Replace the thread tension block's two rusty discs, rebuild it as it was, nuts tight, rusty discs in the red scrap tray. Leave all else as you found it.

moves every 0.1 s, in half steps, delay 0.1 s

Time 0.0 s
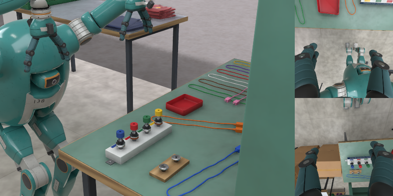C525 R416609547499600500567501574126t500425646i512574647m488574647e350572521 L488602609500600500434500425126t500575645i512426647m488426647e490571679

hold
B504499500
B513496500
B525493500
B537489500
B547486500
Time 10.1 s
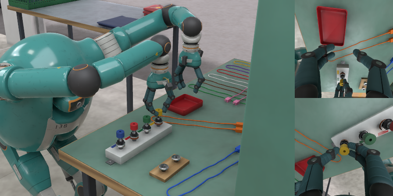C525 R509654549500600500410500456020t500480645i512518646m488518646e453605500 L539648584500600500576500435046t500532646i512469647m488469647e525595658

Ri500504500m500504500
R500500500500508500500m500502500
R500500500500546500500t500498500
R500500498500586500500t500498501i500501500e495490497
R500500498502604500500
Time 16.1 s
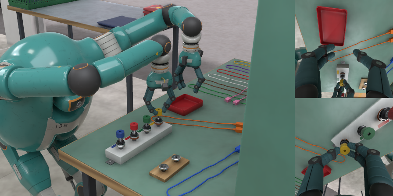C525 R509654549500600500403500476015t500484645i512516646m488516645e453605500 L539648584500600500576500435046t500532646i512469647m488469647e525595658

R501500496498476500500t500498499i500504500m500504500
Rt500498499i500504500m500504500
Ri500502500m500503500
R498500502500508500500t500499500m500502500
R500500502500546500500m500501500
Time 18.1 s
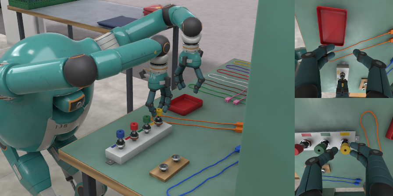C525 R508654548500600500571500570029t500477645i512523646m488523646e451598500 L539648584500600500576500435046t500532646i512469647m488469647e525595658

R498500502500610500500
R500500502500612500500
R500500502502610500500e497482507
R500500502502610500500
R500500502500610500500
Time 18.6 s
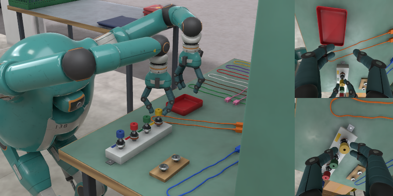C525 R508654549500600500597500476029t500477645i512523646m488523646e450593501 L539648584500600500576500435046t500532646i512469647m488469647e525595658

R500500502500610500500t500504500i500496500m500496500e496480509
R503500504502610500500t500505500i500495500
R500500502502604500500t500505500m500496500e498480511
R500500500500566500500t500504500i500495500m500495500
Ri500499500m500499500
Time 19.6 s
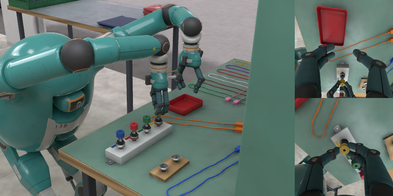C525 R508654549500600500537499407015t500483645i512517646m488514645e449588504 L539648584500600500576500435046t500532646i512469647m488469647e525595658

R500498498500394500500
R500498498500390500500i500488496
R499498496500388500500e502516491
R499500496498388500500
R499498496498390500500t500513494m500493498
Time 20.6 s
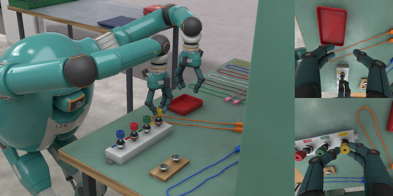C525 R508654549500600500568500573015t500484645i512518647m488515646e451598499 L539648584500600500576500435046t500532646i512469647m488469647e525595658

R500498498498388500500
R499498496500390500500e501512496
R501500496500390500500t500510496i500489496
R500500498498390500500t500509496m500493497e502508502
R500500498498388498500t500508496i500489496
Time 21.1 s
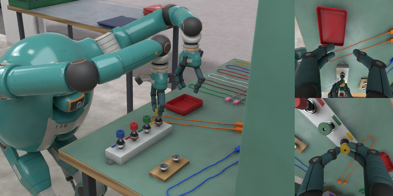C525 R509654549500600501472499596015t500484645i512518647m488516646e452601499 L539648584500600500576500435046t500532646i512469647m488469647e525595658

R500500498498388498500t500508497i500490497
R500500498498388500500e502508502
R499500496498388500500t500511496i500489496m500492497
R499498496498390500500i500489496e500502500
R499500496498390500500t500509496i500492497m500494498
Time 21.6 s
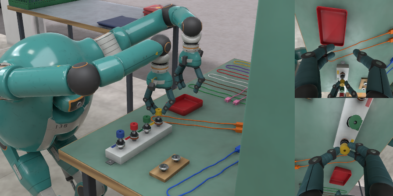C525 R509654549500600500403500524015t500484645i512517646m488515645e453604500 L539648584500600500576500435046t500532646i512469647m488469647e525595658

R499500496498390498500t500503499i500498499m500498499
R499498496500398498500t500499500i500501500m500501500
R499500496500436500500t500498500i500503500m500503500e500498500
R501500496498476500500t500497499i500504500m500504500
Rt500497499i500505500m500505500
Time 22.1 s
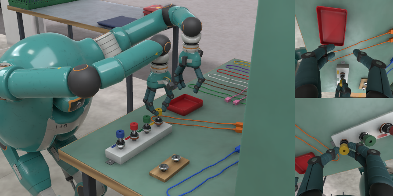C525 R509654549500600500415500448020t500481646i512518646m488517645e453606500 L539648584500600500576500435046t500532646i512469647m488469647e525595658

R500500500500500500500t500497499
R500500500500508500500t500498500
R500500500500546500500t500498500
R500500500502588500500t500498501m500501501
R500500500502606500500m500501501
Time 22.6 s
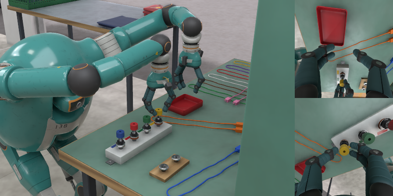C525 R509654549500600499408500460027t500478645i512522646m488521645e453605500 L539648584500600500576500435046t500532646i512469647m488469647e525595658

R500500498500610500500m500501501e498490500
R500500498500612500500
R500500498502612500500m500501500e495486497
R500500498502610500500
R498500498500610502500
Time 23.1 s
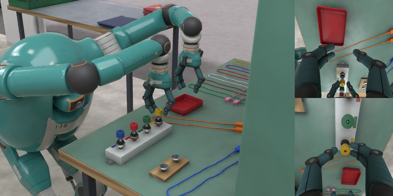C525 R509654548501600500418501557030t500476646i512523646m488522646e452603499 L539648584500600500576500435046t500532646i512469647m488469647e525595658

R498502500500610502500e496488501
R498500500500612500500
R498500498500610500500
R498500500502610500500e496488499
R498498500502612500500
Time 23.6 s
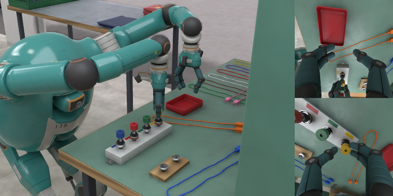C525 R508654548500600500516500599030t500476646i512523646m488523646e452600499 L539648584500600500576500435046t500532646i512469647m488469647e525595658

R498498500500612500500
R498500502500610500500e494480503
R498502502502610500500
R498500502502610500500
R500500502500612500500
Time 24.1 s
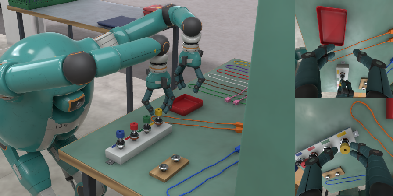C525 R508654548500600500593500537030t500476646i512523646m488523646e451596500 L539648584500600500576500435046t500532646i512469647m488469647e525595658

R501498504500612500500e498480511
R500500502502610500500
R500500500502610500500e495478507
R500500502502610500500t500505500i500497500m500496500
R502498502500612500500i500496500
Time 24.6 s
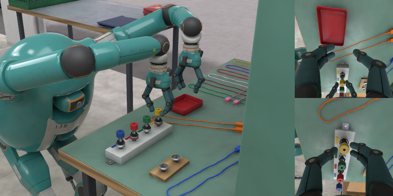C525 R508654549500600500585500448030t500476646i512523646m488523646e450591501 L539648584500600500576500435046t500532646i512469647m488469647e525595658

R502500502500604502500t500506500m500495500e496482511
R502500502500566500500t500505500i500496500m500495500
R500500500t500501499i500496500m500496500
Rt500504498i500499499m500498499
Rt500509496i500495498m500496498
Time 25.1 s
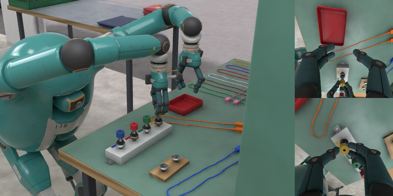C525 R508654549500600499531499405019t500481646i512518646m488517646e449588504 L539648584500600500576500435046t500532646i512469647m488469647e525595658

R500500500500492500500t500515494i500492497m500493497
R500500498500454500500m500493497
R499500496500414500500t500514494i500490497m500492497
R499498496500394500500e504518491
R499498496500390500500t500515494m500492497
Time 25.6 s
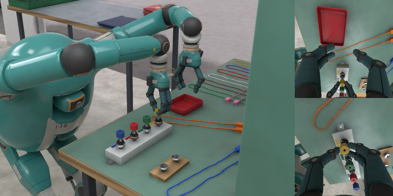C525 R508654549500600500567500426016t500483645i512517646m488515645e450590502 L539648584500600500576500435046t500532646i512469647m488469647e525595658

R499498496500388500500e502516491
R499498496498388500500i500489496
R499500496498388500500
R501498496500390500500e503514495
R501498496500390500500
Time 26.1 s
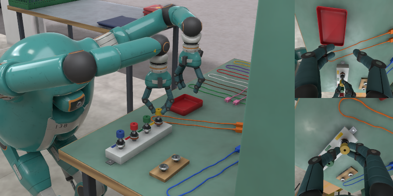C525 R508654549500600500598500521015t500484645i512518646m488515645e451595500 L539648584500600500576500435046t500532646i512469647m488469647e525595658

R501498496500390500500
R501500496498390500500e502512498
R501498496498390498500t500513495i500488496m500490497
R502498498498388498500
R502498498498388500500e504512501
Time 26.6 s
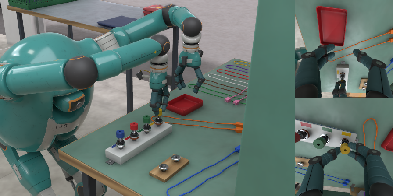C525 R508654548501600500533500594015t500485645i512518646m488516646e451599499 L539648584500600500576500435046t500532646i512469647m488469647e525595658

R502500498498390500500
R502500498498390500500e500508498
R500500498498388500500
R500500498498388500500
R500500498498388500500e502506502
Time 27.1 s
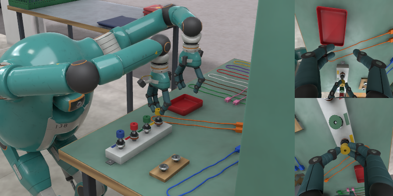C525 R509654549501600500435500576015t500485645i512518646m488516646e452602499 L539648584500600500576500435046t500532646i512469647m488469647e525595658

R500500498498390500500
R500500498498390500500
R500500498498390500500t500509496i500491497m500492497
R497500496498388500500t500503499i500497499m500497499e500506498
R497500496500396500500t500499500i500501500m500501500
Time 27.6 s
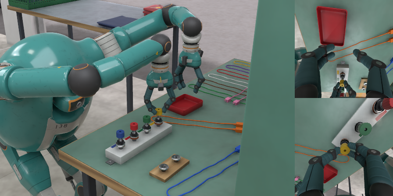C525 R509654549500600500401500484015t500484645i512517646m488516646e453605500 L539648584500600500576500435046t500532646i512469647m488469647e525595658

R499500496500436500500t500499500i500503500m500503500
R501500496500476500500t500498499i500504500m500505500
Rt500498499i500505500m500505500
Rt500498499i500502500m500504500
R498500500500508500500
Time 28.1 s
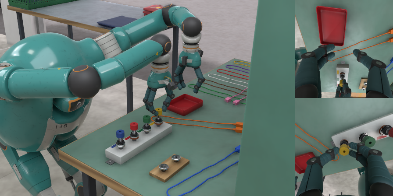C525 R509654549500600500415500447024t500480645i512521646m488520646e453606500 L539648584500600500576500435046t500532646i512469647m488469647e525595658

R500500500500546500500m500501500e498490500
R500500500500588500500t500498500
R500500500500608500500
R500500498500610500500t500498501i500501501m500500501e498488500
R500500498500612500500m500501501
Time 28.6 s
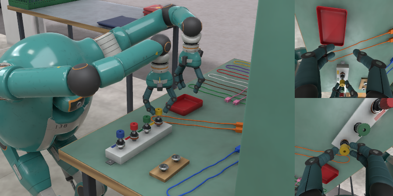C525 R509654549500600500400500509027t500477645i512521646m488522646e453605500 L539648584500600500576500435046t500532646i512469647m488469647e525595658

R500500498500612500500
R500500498502610500500t500499500i500501500
R500500498502610500500e495488497
R498500500500610500500
R496500501500612500500
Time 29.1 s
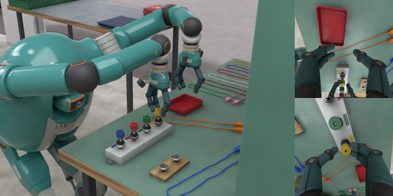C525 R508654548500600500456500590030t500476645i512523647m488523647e452602499 L539648584500600500576500435046t500532646i512469647m488469647e525595658

R498500500502612500500e498488500
R498500500502610500500
R498498500500610502500e496486503
R498500500500612502500
R498500502502612500500e496484501
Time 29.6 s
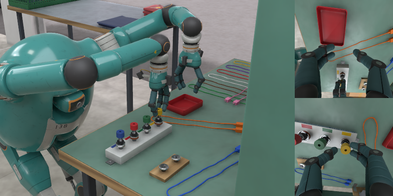C525 R508654548500600500555501584030t500476645i512523647m488523647e451599499 L539648584500600500576500435046t500532646i512469647m488469647e525595658

R498500502502612500500
R500500500500610500500e497480507
R500502502500610500500
R500498502500612500500
R500500502502612500500e495480505
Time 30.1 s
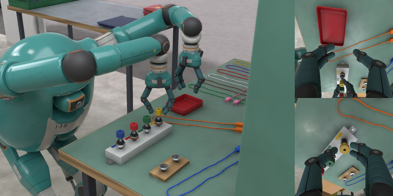C525 R508654549500600500600500495030t500476645i512523647m488523647e450594500 L539648584500600500576500435046t500532646i512469647m488469647e525595658

R500500502502610500500
R500500502500612500500
R500500502500612500500e498480513
R502500502502610500500t500504500i500496500m500496500
R502500500502610500500i500495500m500495500
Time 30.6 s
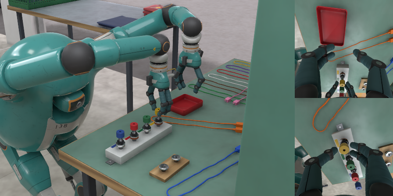C525 R508654549500600499547499412030t500476645i512523647m488523647e450590503 L539648584500600500576500435046t500532646i512469647m488469647e525595658

R502500500500604500500t500505500m500495500e496480513
R502500502500566500500t500505500i500495500m500495500
Rt500502499i500499499m500499499
R500500498t500507497i500494498m500494498
Rt500511496i500492497m500491497
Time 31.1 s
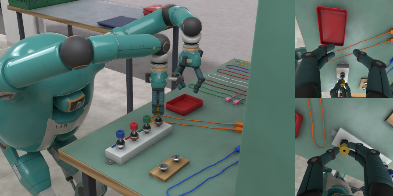C525 R508654549500600500489500401019t500481645i512517646m488518647e449586505 L539648584500600500576500435046t500532646i512469647m488469647e525595658

Rt500507498i500496499m500495499
Rt500507498m500496499
R500498500500478500500t500509497i500495499m500494498
R498500498500436500500t500510496i500494498
R498500498500406500500t500511496i500493498m500492497e502512491
R498498498498398500500t500512495i500492497m500491497
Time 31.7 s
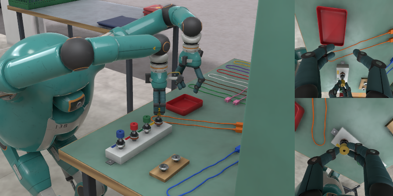C525 R508654549500600500510500401016t500482645i512515646m488516646e449588503 L539648584500600500576500435046t500532646i512469647m488469647e525595658

R498500498498396500500t500513495i500491497m500491497
R497500496500396500500t500515494i500490496m500490496
R497498496500396500500e502516491
R497498496498396500500
R497498494498396500500
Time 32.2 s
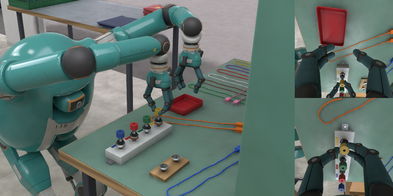C525 R508654549500600500588500452015t500483645i512515646m488515646e450592501 L539648584500600500576500435046t500532646i512469647m488469647e525595658

R499500494500396500500e500512492
R499498494500396500500
R499498494498396500500
R501498494498396500500
R501498494498396500500t500513495i500488496m500488496e502510498
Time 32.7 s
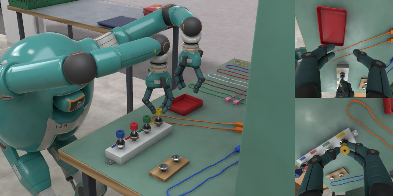C525 R508654549500600500589500545015t500484644i512516646m488516646e451597500 L539648584500600500576500435046t500532646i512469647m488469647e525595658

R501500496500396498500
R501498496500396498500
R501498496498396500500e502508500
R503500495498396500500t500511495m500488496
R501500496498396500500t500510496i500488496m500489496
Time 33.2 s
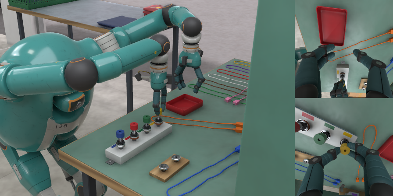C525 R508654549500600500514500599015t500484645i512516646m488516646e452600499 L539648584500600500576500435046t500532646i512469647m488469647e525595658

R502500498498396500500i500489496e502510502
R502498498498396500500t500509496
R502498498498396498500i500490496m500490497
R502498498500396498500e502506500
R502496498500396500500t500509497
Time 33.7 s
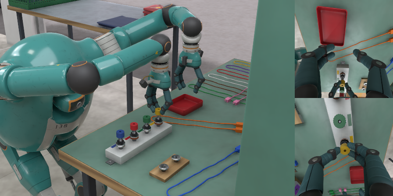C525 R509654549500600500426500567015t500484645i512516646m488516646e453603500 L539648584500600500576500435046t500532646i512469647m488469647e525595658

R502496498498396500500t500510496
R500496498498396498500e500500500
R500494498500420498500
R500498498500462500500
R502500498500490500500t500509496i500491497m500492497
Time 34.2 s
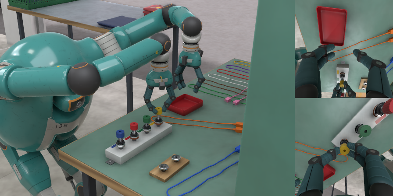C525 R509653549500600500401500483015t500483645i512515646m488516646e453604500 L539648584500600500576500435046t500532646i512469647m488469647e525595658

R502500498
hold
R500494498
R500480498t500511496
R494472503500508500500
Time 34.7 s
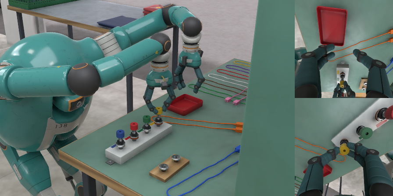C525 R509653549500600500402500478015t500483645i512515646m488515646e453604500 L539648584500600500576500435046t500532646i512469647m488469647e525595658

R486476513500518500500t500512495i500490496m500491497
R474484523500530500500
R460492534500544500500
R452498539500552500500e496484499
R449502542500556502500
